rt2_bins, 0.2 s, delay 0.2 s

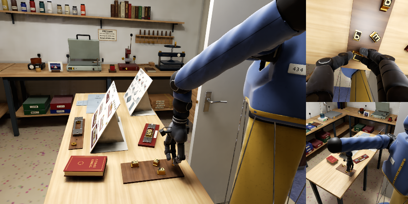R 429 -471 78, 0 -4 -100, -73 -68 3, 19, tips 0 -23 176, 15 16 177, -15 22 178. Base. Camera 1184 -283 624, -87 -35 -35, -39 92 6

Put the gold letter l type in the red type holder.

0 117 109 134 128 108 109 252 128 130 127 128 127 128 128 126 128 128 128 128
